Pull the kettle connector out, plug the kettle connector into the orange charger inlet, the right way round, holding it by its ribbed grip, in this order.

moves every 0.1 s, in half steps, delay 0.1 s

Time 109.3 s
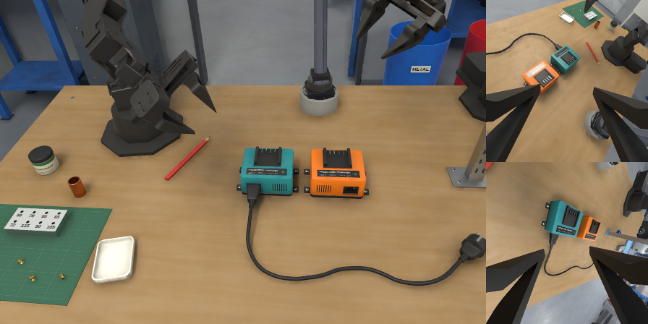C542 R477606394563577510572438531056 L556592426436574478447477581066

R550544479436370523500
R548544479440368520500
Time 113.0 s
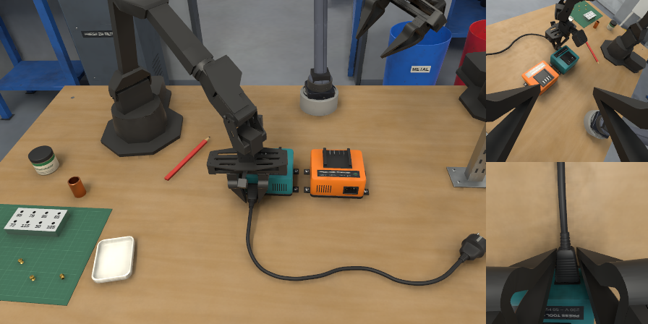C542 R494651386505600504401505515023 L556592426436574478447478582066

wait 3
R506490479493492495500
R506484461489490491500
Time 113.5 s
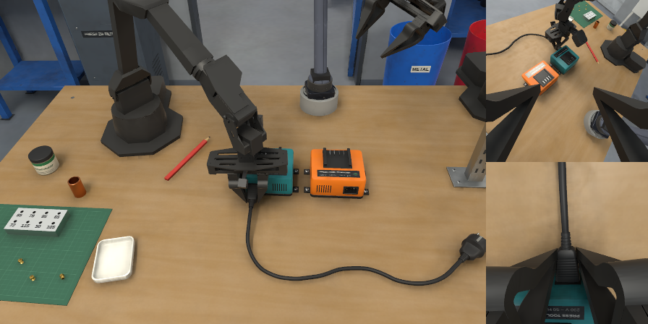C542 R494651386505600504401505515022 L556592426436574478447478582066

R487486455490506497500
R471488455494524503500
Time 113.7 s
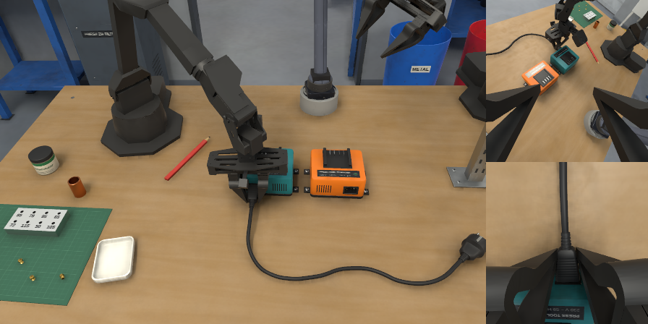C542 R495651386506600504401506512022 L556592426436574478447478582066

R483484455492514499500
R500482456487494493500
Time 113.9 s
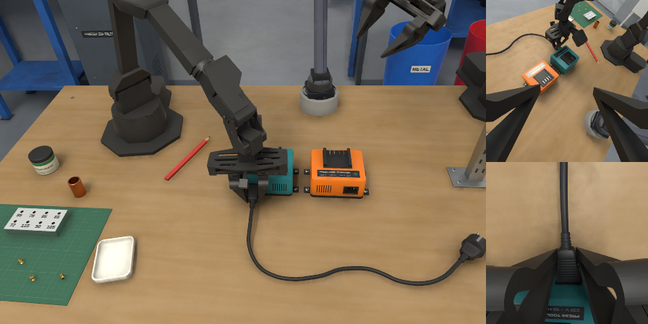C542 R494651385506600504401506515022 L556592426436574478447478582066

R487484453490500497500
R473486452492518503500
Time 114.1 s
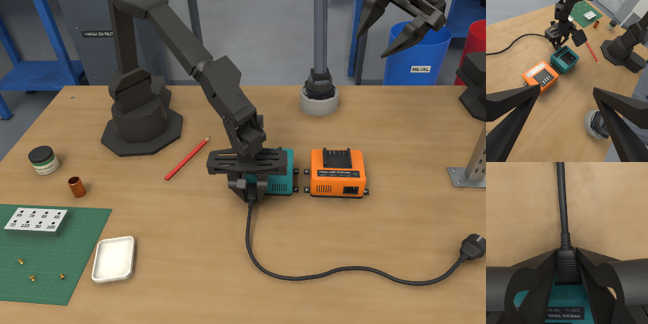C542 R494651385506600504401505515022 L556592426436574478447478582066

R485484455490510499500
R501484456485494493500
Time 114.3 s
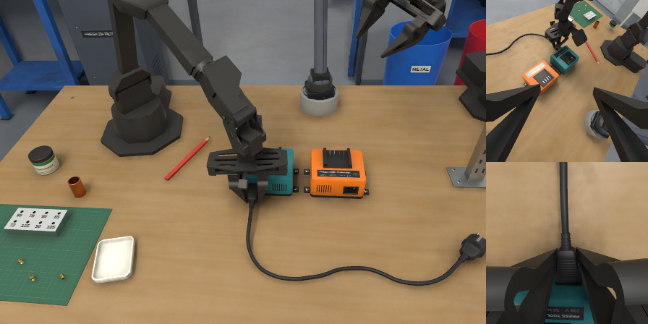C542 R494651385506600504401505515022 L556592426436574478447478582066

R489486455488500497500
R473488454490516503500
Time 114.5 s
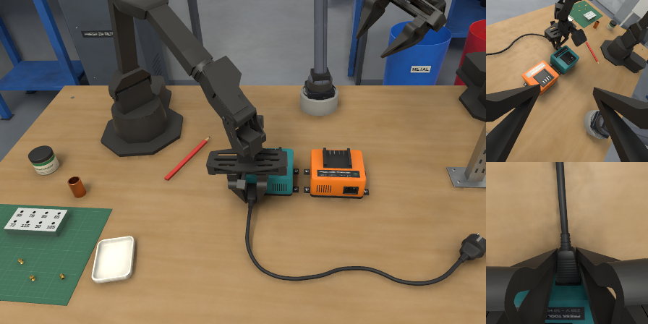C542 R494651385506600505401505516022 L556592426436574478447478582066

R485486455490510499500
R501484456487492493500
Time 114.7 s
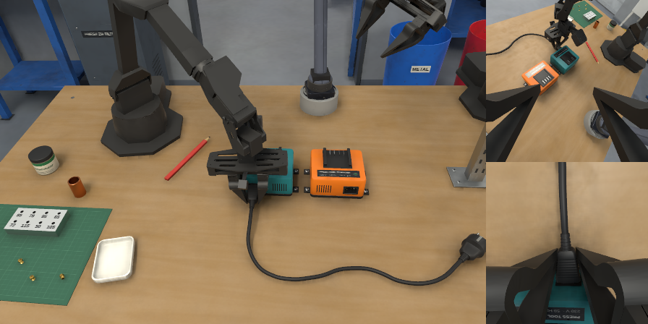C542 R494651385506600504401505516022 L556592426436574478447478582066

R489488453490500497500
R473490451492516503500
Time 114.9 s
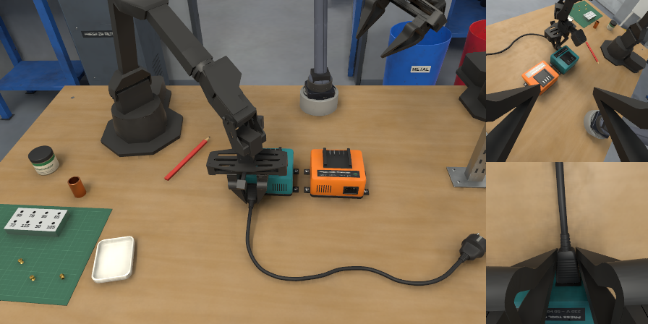C542 R494651385506600504401505516022 L556592426436574478447478582066

R485488453490510499500
R499486454485492493500
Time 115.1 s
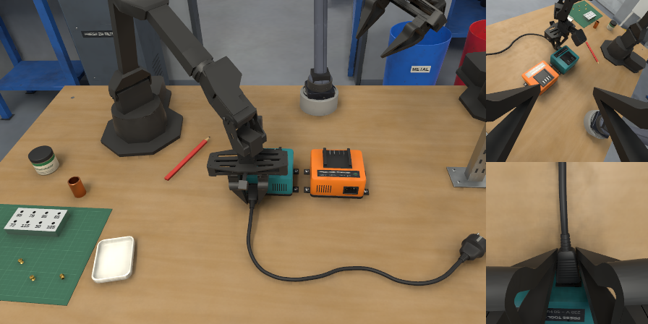C542 R494651385506600504401505516022 L556592426436574478447478582066

R487488453488500497500
R471490453492518503500
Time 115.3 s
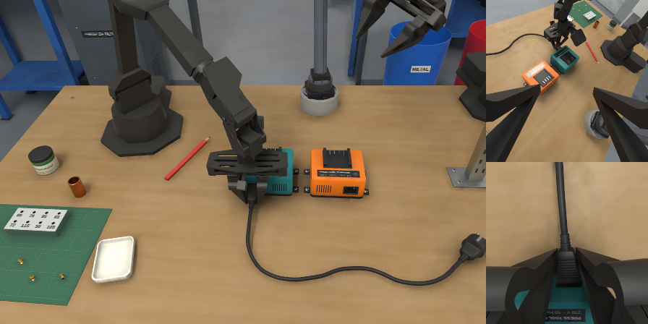C542 R494651385506600505401505516021 L556592426436574478447478582066

R476490458492520503500
R486490463490506499500
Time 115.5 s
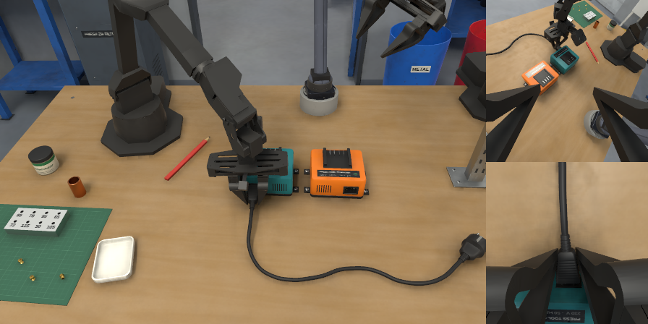C542 R494651384506600504401506516021 L556592426436574478447478582066

R492488463490496497500
hold
